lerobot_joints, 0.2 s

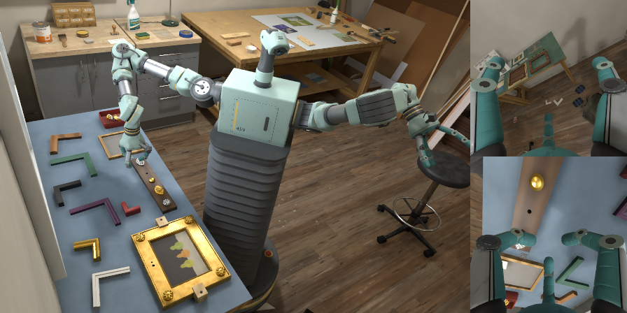R joints 48 105 -72 140 -126 81 -114, 222 -454 86, 1 -3 -100, 64 -77 3, 44, tips 0 -29 132, 26 15 132, -25 15 132. L joints 129 18 59 136 64 128 108, 199 620 441, 61 64 -47, 72 -70 -3, 142, tips 0 82 147, 71 -41 147, -71 -41 147. Torso joints 437. Base. Camera 1240 133 1053, -78 -13 -62, -25 96 12
{"right_j1.pos": 48.4, "right_j2.pos": 105.4, "right_j3.pos": -71.8, "right_j4.pos": 139.9, "right_j5.pos": -126.2, "right_j6.pos": 81.1, "right_j7.pos": -113.8, "right_grip.pos": 31, "right_thumb_x.pos": 0.0, "right_thumb_y.pos": -29.3, "right_thumb_z.pos": 132.1, "right_index_x.pos": 26.3, "right_index_y.pos": 15.1, "right_index_z.pos": 132.4, "right_middle_x.pos": -25.5, "right_middle_y.pos": 15.1, "right_middle_z.pos": 132.0, "left_j1.pos": 128.7, "left_j2.pos": 18.3, "left_j3.pos": 59.2, "left_j4.pos": 136.1, "left_j5.pos": 64.2, "left_j6.pos": 127.6, "left_j7.pos": 108.1, "left_grip.pos": 100, "left_thumb_x.pos": 0.0, "left_thumb_y.pos": 82.0, "left_thumb_z.pos": 146.6, "left_index_x.pos": 71.1, "left_index_y.pos": -41.0, "left_index_z.pos": 146.5, "left_middle_x.pos": -71.1, "left_middle_y.pos": -41.0, "left_middle_z.pos": 146.5, "t1.pos": 436.9, "forward.pos": 0.0, "left.pos": 0.0, "turn_left.pos": 0.0}

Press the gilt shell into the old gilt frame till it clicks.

{"right_j1.pos": 46.9, "right_j2.pos": 89.7, "right_j3.pos": -66.7, "right_j4.pos": 143.2, "right_j5.pos": -135.1, "right_j6.pos": 94.0, "right_j7.pos": -107.0, "right_grip.pos": 31, "right_thumb_x.pos": 0.0, "right_thumb_y.pos": -29.4, "right_thumb_z.pos": 132.1, "right_index_x.pos": 26.5, "right_index_y.pos": 14.9, "right_index_z.pos": 131.8, "right_middle_x.pos": -25.0, "right_middle_y.pos": 15.2, "right_middle_z.pos": 131.9, "left_j1.pos": 128.8, "left_j2.pos": 18.3, "left_j3.pos": 59.2, "left_j4.pos": 136.1, "left_j5.pos": 64.1, "left_j6.pos": 127.6, "left_j7.pos": 108.1, "left_grip.pos": 100, "left_thumb_x.pos": 0.0, "left_thumb_y.pos": 82.0, "left_thumb_z.pos": 146.6, "left_index_x.pos": 71.1, "left_index_y.pos": -41.1, "left_index_z.pos": 146.5, "left_middle_x.pos": -71.1, "left_middle_y.pos": -41.1, "left_middle_z.pos": 146.5, "t1.pos": 436.9, "forward.pos": -0.1, "left.pos": 0.0, "turn_left.pos": 0.0}
